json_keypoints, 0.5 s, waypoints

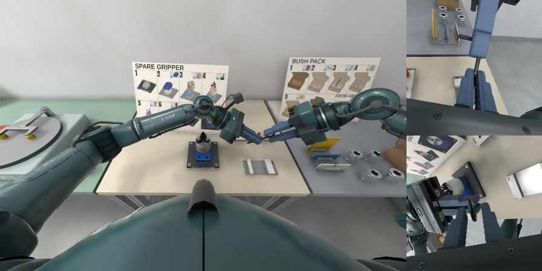R 392 -210 1025, 22 67 -71, -24 -67 -70, 22. L 399 -178 998, -30 -87 -39, -95 32 0, 5. Base. Head 0 48. Camera 108 0 1340, 67 0 -74, 0 -100 0
{"right": {"points": [365.5, -289.9, 1110.4, 396.8, -195.5, 1039.9, 386.8, -224.0, 1010.1]}, "left": {"points": [434.8, -73.2, 1045.4, 387.4, -173.7, 998.4, 410.7, -181.7, 998.5]}, "base": [0.0, 0.0, 0.000], "head": [0.002, 0.838]}

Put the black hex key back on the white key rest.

{"right": {"points": [343.6, -381.4, 1154.1, 375.6, -287.1, 1083.8, 365.8, -315.6, 1053.9]}, "left": {"points": [432.6, -74.8, 1045.6, 388.3, -175.6, 996.9, 407.3, -181.9, 996.8]}, "head": [0.003, 0.838]}
